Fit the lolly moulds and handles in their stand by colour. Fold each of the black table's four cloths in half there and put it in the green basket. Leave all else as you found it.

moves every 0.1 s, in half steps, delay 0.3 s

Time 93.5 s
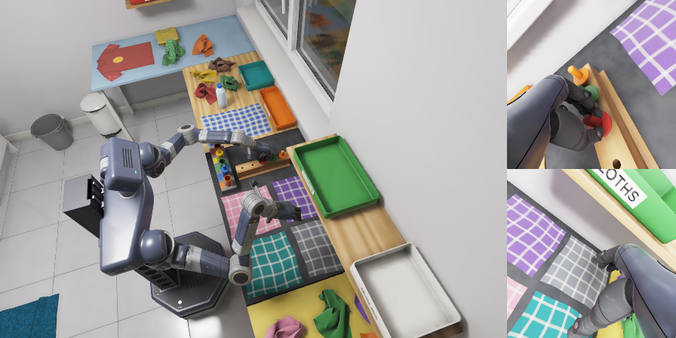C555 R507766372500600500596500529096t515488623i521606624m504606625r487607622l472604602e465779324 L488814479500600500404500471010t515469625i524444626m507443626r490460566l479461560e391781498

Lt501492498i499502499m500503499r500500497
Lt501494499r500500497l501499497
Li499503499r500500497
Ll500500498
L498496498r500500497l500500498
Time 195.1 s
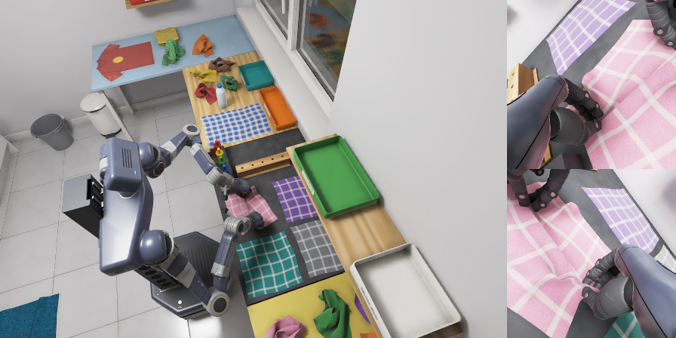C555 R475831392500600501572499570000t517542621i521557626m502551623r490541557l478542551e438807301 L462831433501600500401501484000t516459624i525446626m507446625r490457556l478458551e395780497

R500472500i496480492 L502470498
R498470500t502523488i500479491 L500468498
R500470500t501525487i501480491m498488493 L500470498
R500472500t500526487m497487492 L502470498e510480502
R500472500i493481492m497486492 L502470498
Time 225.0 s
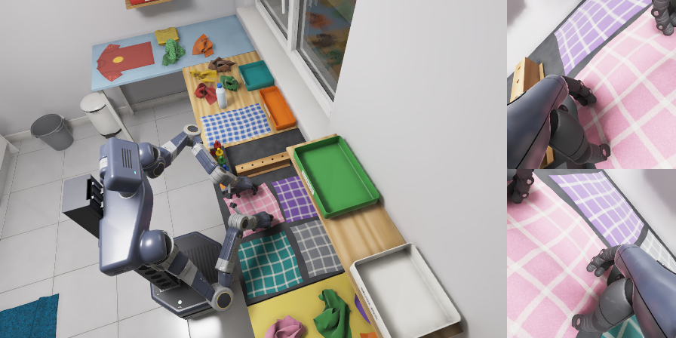C555 R484831392501600500584499555066t514503624i524585626m506585625r490540566l479539560e442805305 L466831436501600500403501476066t515495624i524416626m506410625r490460566l479461559e397780496

Ri500495500m500495500 L500504502i500505500m500505500
Rt501505500i500495500m500495500 Lt501500500i500505500m500505500
Rt501506500i500494500m500495500 Li500506500m500505500
Ri500494500m500495500 Li500506500m500505500
Rt500506500i500494500m500494500 L498502500t500499500i500506500m500505500
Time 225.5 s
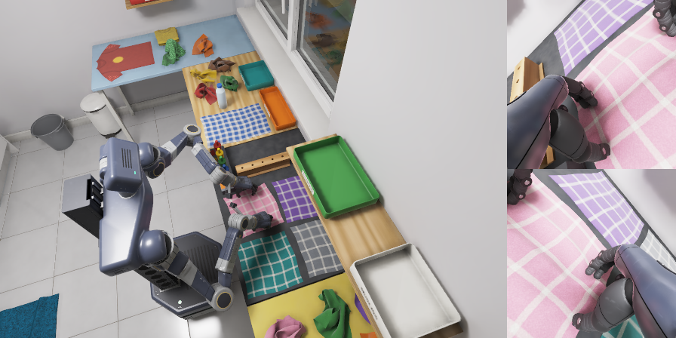C555 R484831392501600500584499555059t514505624i524577626m506580626r490540566l479539560e442805305 L466831436501600500403501476060t515494624i524422626m507416625r490460566l479461559e397780496

Rt500506500i500494500m500494500 Li500507500m500505500
Rt500507500i500494499m500494499 Li500507500m500505500
R498502498t500507500i500494499m500494499 Li500508499m500505500
Rt500507500i500495500m500494500 Li500504499m500505500
Rt500507500m500495500 Lm500505500
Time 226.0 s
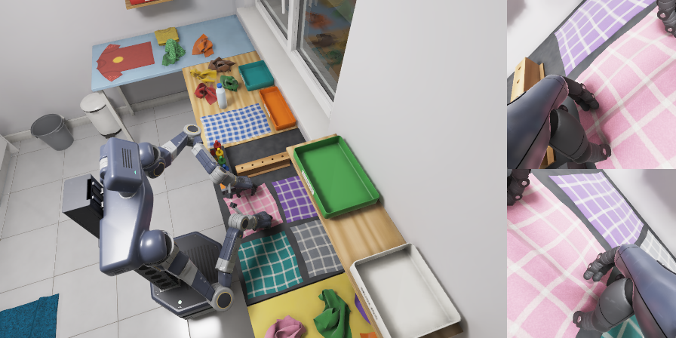C555 R484831392501600500584499555048t515508624i524569626m506575626r490540566l479539560e442805305 L466831436502600500403502476055t515495624i524428626m507422625r490460566l479461559e397780496

Rt500507500i500496500m500495500 Lm500506500
Rt500507500i500495500m500494500
Rt500503500i500495500m500495500 Lm500506499
Ri500495500m500495500 Lt500496500i499501500m500502499
Ri500494500m500494500 Lt500490500i499504499m499504498r500500499l500500499
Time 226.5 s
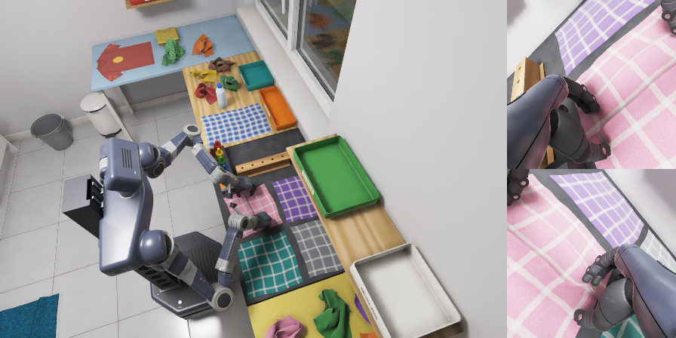C555 R484831392501600500584499555039t515510624i524562625m506566625r490540566l479539560e442805305 L466831436502600500403502476050t515494624i524432625m507427626r490460566l479461559e396780496

Ri500494500m500494500 Lt501483499i499508498m499506498r500500497l501500497
Ri500494500m500494500 Lt501476497i499511497m499509497
Ri499494499m500493499 Lt502477497i499509498m500508498r500500497
Ri499494499m500496499 Lt501481497i499508499m500508499r500500497l501500497
Rt501510500i499497499m499496498 Lt501489498i499507499m500508499
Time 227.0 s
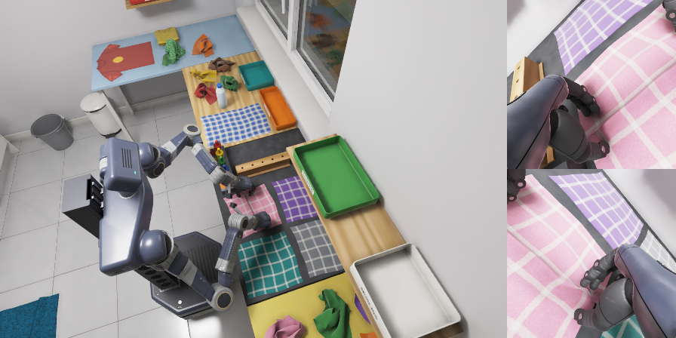C555 R484831392502600500584498555030t515512624i524553626m507559626r490540566l479539560e442805305 L465831436501600500403501476032t515484624i523440624m506436623r490460563l479461557e397780496

Rt501518498i499495498m499494497r500501498l500501498 Lt500492498i500507499m500507499r500500497
Rt502525496i498492497m499491496r500500497l501500497 Lt500493499i500507499m500507499r500500497l500500498
Rt502525495i497491496m499491496 Lt500494499i500506500m500506500
Rt501517496i497492496m500492497r500500497l501500497 Lt500493499i499507499m500505500r500499497l500499498
Rt502515496i497491496m500493498r500500497 Lt501491497i498509498m500506499
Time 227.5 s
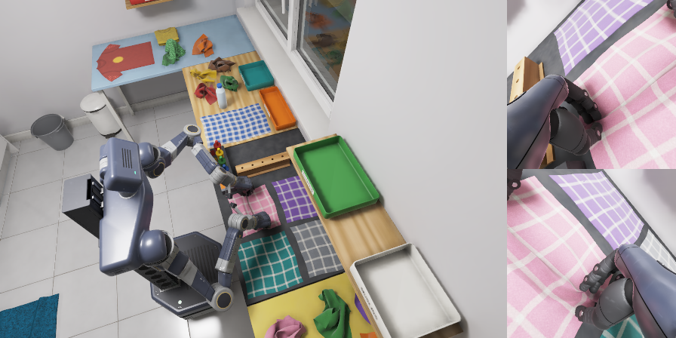C555 R484831392501600500584499555009t515525623i523546624m506551623r490540564l479539558e442805305 L466831436501600500403501476001t516465621i523450622m506447621r491460560l479461554e396780496

R500500498l500500498 Lt501489497i498509498m500506499
Rt502516496m499493498r500500497l500500498 Li497510497m499506498r499499499l500499499
Rt503517496m499492498l500500498 Lt501487496i497510496m499506498
Rr500501497l500501498 Lt501486496m499507498r499499499
Rt503519495m498492496l500501498 Li497510496r500498499l500499500
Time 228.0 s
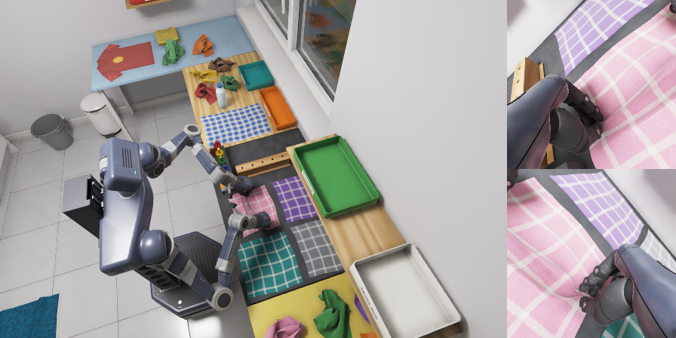C555 R484831392501600500584499555002t514529623i523546624m506546623r490540560l479539555e442805305 L466831436502600500403501476000t516465622i523452625m506452623r490459557l479460552e397780496

Rm498492496 Lt501485496
Rt503520494r499501499l500501499 Lm500506497
Rl500501499 Lt502484495m500506497
hold
Rr500501499l500501499
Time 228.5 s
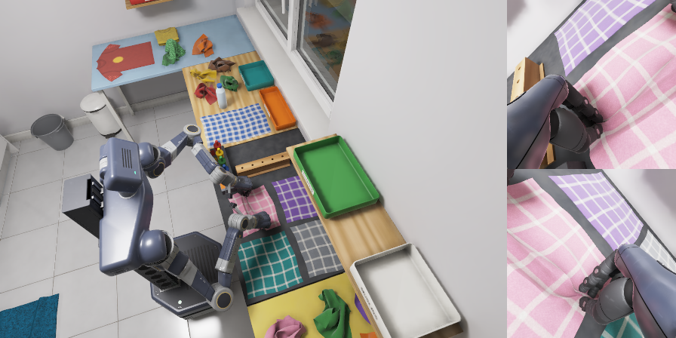C555 R484831392502600501584498555002t514529624i524546624m505545624r490541557l479540552e442805305 L466831436502600500403501476000t515466623i522453625m505454623r490457556l478459551e397780496

hold
Rt503525491i496489495m501490494r500502499 Lt503478492i498513494m500509495
Rt504532487i494486493m501487492 Lt504472488i496517492m500512493
Ri495485492 Lt504471487m499512492
R500502498t505532487i497484492m498487491 Lm499512492
Ri495486493 Lt503470487m498512492
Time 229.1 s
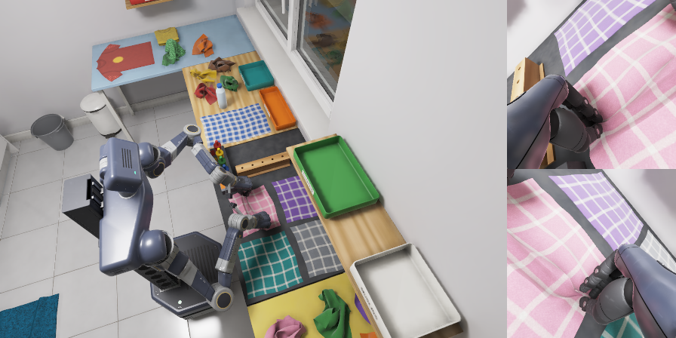C555 R484831392501600501584498555001t514529624i521547624m505544624r490543556l478542551e442805305 L466831436502600500403501476000t515465623i521453625m505455623r490457556l478458551e397780496

Rt505533487
Li494516492m498513492
Lt503470486
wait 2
R498490498 L500492500
R498478498 L500478500
R500470500 L500470502e508480502
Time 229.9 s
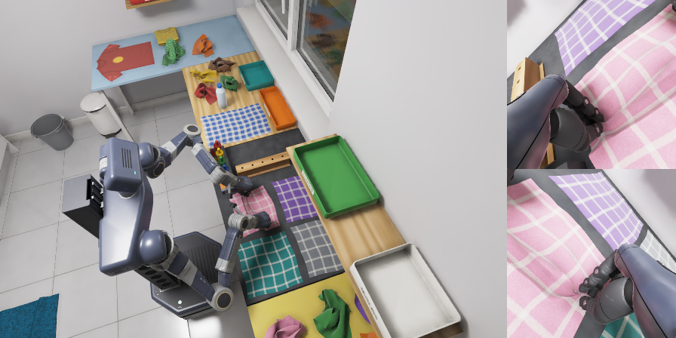C555 R484831392501600500584499555001t514530624i523545624m506545625r490543556l478542551e442805305 L466831436502600500403501476000t516464623i523452625m506456624r490457556l478458551e397780496

R498468500 L498468500502500500500
R496466498 L498468500
R496468498 L500468500
R498468498 L500468500
R498470498e518480501 L500470500
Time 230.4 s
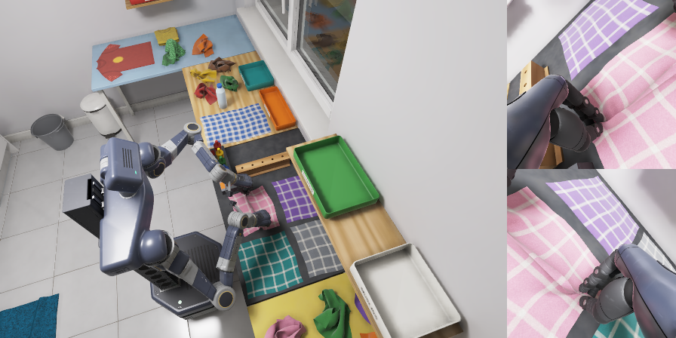C555 R484825392501600500584499555000t514530624i523545624m506545625r490543556l478542551e444803306 L466825436501600500403501476000t516464623i523452625m506456624r490457556l478458551e398776497

R498470500 L500470500
R498468498 L502468500e508478502
R500466498 L504466500
R502466500 L506466502
R506466502 L508466504
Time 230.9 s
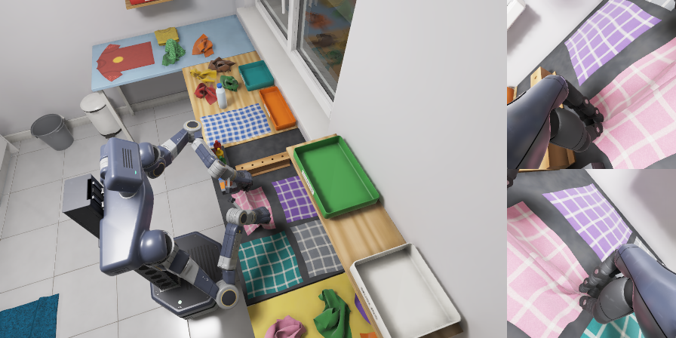C555 R484817392501600500584499555000t514530624i523545624m506545625r490543556l478542551e449799306 L466817436501600501403501476000t516464623i523452625m506456624r490457556l478458551e400773497

R508468502 L512466503
R512466501 L516466503
R514466501 L518466503
R512466503 L518466505
R512466503 L518466505e510476498
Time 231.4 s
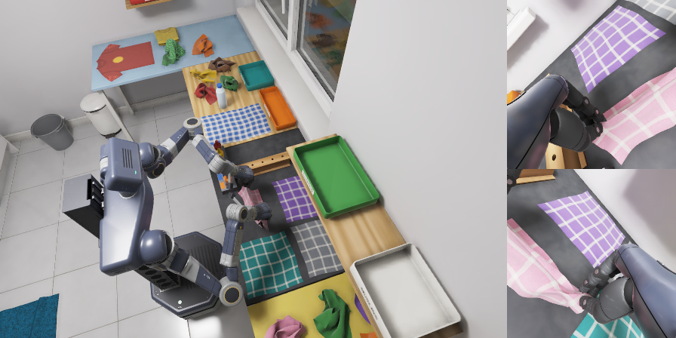C555 R485808392502600500584498555000t514530624i523545624m506545625r490543556l478542551e453794308 L469808436501600501403501476000t516464623i523452625m506456624r490457556l478458551e402768497

R512468501 L516468505
R510472502 L514472503
R504484500e508484502 L508484502
R500494500
hold
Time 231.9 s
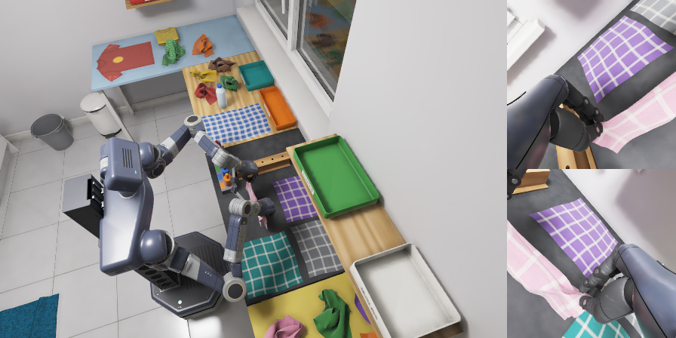C555 R489799393501600500584499555000t514530624i523545624m506545625r490543556l478542551e458788311 L474799438501600501403501476000t516464623i523452625m506456624r490457556l478458551e405762496

hold
hold
hold
hold
hold
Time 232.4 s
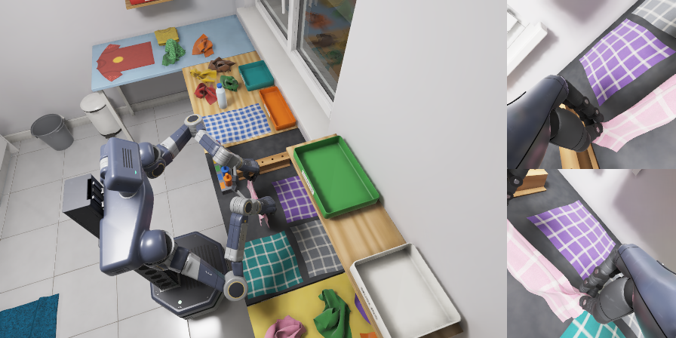C555 R490797393501600500584499555000t514530624i523545624m506545625r490543556l478542551e459786311 L476797438501600501403501476000t516464623i523452625m506456624r490457556l478458551e406761496

hold
hold
hold
hold
hold
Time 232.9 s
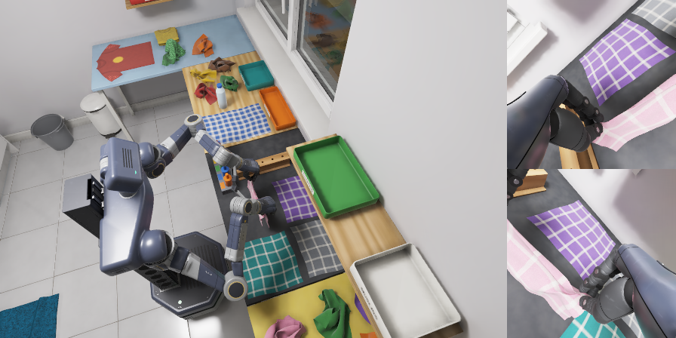C555 R490797393501600500584499555000t514530624i523545624m506545625r490543556l478542551e459786311 L476797438501600501403501476000t516464623i523452625m506456624r490457556l478458551e406761496

hold
hold
hold
hold
hold
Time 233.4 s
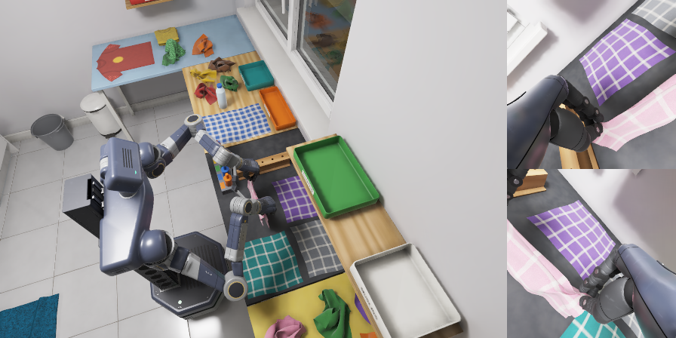C555 R490797393501600500584499555000t514530624i523545624m506545625r490543556l478542551e459786311 L476797438501600501403501476000t516464623i523452625m506456624r490457556l478458551e406761496

hold
hold
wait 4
R498502496500498500500 L498502498500504500500
R500506492500496502500 L500506494500508500500
R500508492 L500508494500508502500
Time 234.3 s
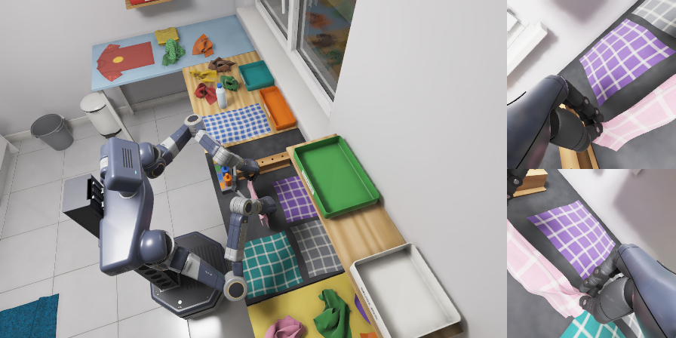C555 R490797393501600500584499555000t514530624i523545624m506545625r490543556l478542551e459786311 L476797438501600501403501476000t516464623i523452625m506456624r490457556l478458551e406761496

R498510492500496502500 L498510494500508502500
R492516490 L490516493500508500500
R483520489 L482520491500506500500
R475522489 L476522491
R471526489 L472524491
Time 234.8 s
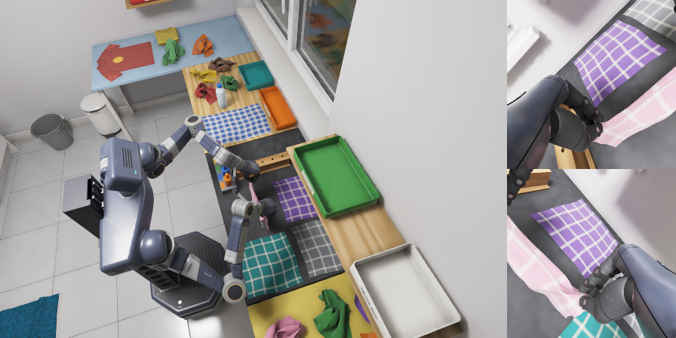C555 R490799391500600501582500557000t514530624i523545624m506545625r490543556l478542551e457787309 L476799436500600500402500482000t516464623i523452625m506456624r490457556l478458551e405762496

R471526489 L470528491e488514505
R471526489 L472526491e488512507
R471526489 L472526491e490512504
R471526489 L472526491
R471526489 L470526491
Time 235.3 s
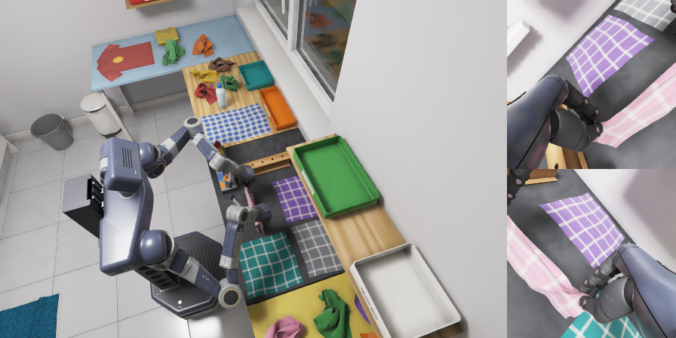C555 R483807389500600501582500557000t515530624i523545624m506545625r490543556l478542551e451795305 L468807434500600500401500484000t516464623i523452625m506456624r490457556l478458551e402767497

R471526489e477516485 L470526491
R471526489 L472526491
R471526489 L472526491
R472526491 L470526491
R472526491 L470526491
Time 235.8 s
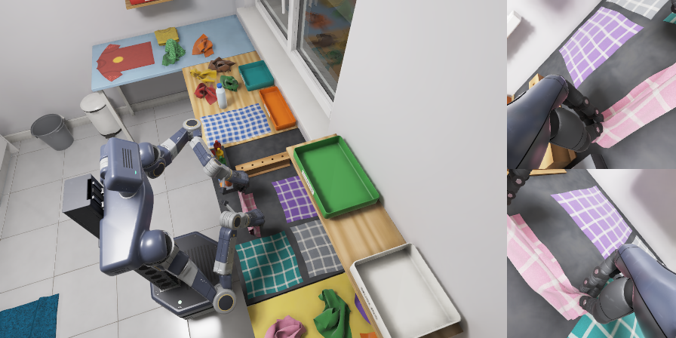C555 R476814386500600501582500557000t515530624i523545624m506545625r490543556l478542551e446800303 L461814432500600500401500484000t516464623i523452625m506456624r490457556l478458551e400771497

R471526489 L472528491
R471524489 L472526491
R471526489 L472526491e490510504
R471526489 L472526491
R476522491 L474522493
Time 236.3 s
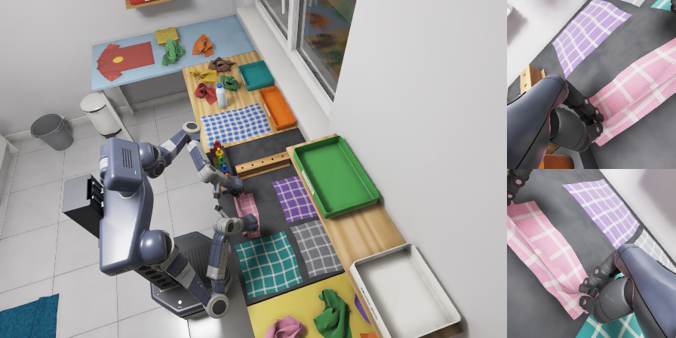C555 R469821384500600501582500557000t515530624i523545624m506545625r490543556l478542551e438806300 L454821429500600500401500484000t516464623i523452625m506456624r490457556l478458551e397776497

R478520493 L476520493
R480518493 L478518495
R482514493 L482514495
R488508495 L488508497
hold
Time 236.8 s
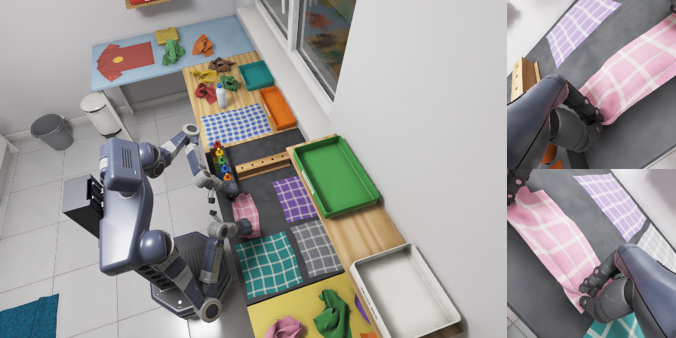C555 R462828382500600501582500557000t515530624i523545624m506545625r490543556l478542551e429810297 L447828427500600500401500484000t516464623i523452625m506456624r490457556l478458551e395780497

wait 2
Rt504530488i495488494m498488492r500500501l500500501 Lt503472488i495515493m498511493r500500501
Rt502521494i498498498m499498496r500499502l501499504 Lt501483495i498504498m499501498r500501502l500501501
Rt501510499i501509501m500509500r500499505l501498506 Lt499496500i500492501m500490501r500501505l501502506
Rt500505501i500512501m500512501r500498505l501498507 Lt499501501i500490500m500486501r500502505l500502505
Ri500510500m500511501 Lt498501501i500490500m501487502
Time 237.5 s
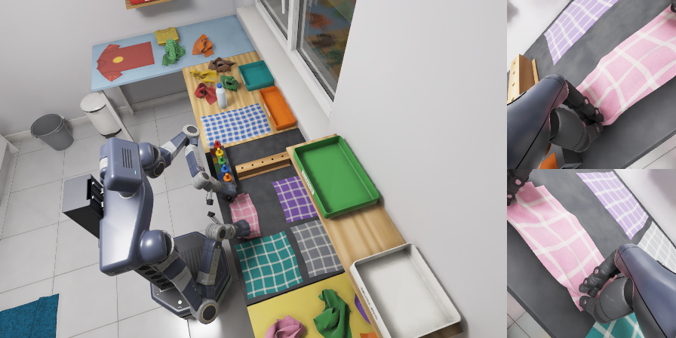C555 R460829381500600501582500557000t515530624i524545624m506545625r490543556l478542551e426811295 L445829426500600500401500484000t516464623i523452625m506456624r490457556l478458551e394781497

Ri499508500m500508500r500500502l500499503 Li501490499m501492501r500500502l500500502
Ri499503500m500502500r500500502 Li501496500m500498501r500500502
Ri500499500r500500502 Lm500501500l501500502
R498498500t500496500i500502500m500502500r500500502 Lt500504500i500498500m500497500r500500502
Rr500500502 Lr500500502l500500502
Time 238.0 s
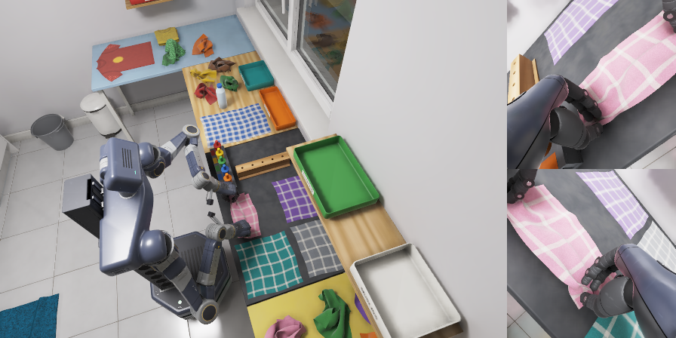C555 R460829381500600500582500557009t515535625i524559625m506559625r490541562l479539559e426811295 L445829427500600501401500484009t515465624i523442625m506440625r490459562l478461557e394781497

Rt500496500
Rr500499501 Lm500499500r500501501l500500501
R498496500t500495500i500504500m500505500r500499501 L498494500t501505500i500495500m500496500r500501501
R496488500500502500500 L498488498
R496482500500504500500t500494500i500506500m500506500 L498484498t500506500i500494500m500494500
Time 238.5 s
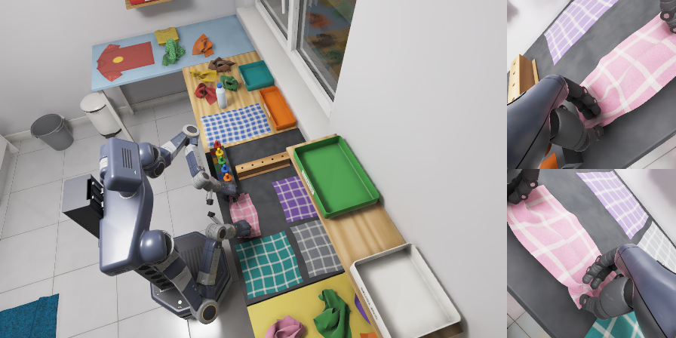C555 R460829381500600500582500557015t515532625i523562625m506562625r490541565l478539559e426811295 L445829427500600501401500484015t514468625i524438625m507437625r490459565l478461559e394781497

R496480500500506500500m500504500 L498480498t500504500i500496500
R496480500500508500500t500495500i500505500m500505500e521494511 L498478498t500505500i500495500m500495500
R496478500500508500500 L498478496
R496484500 L498484496
R496492500
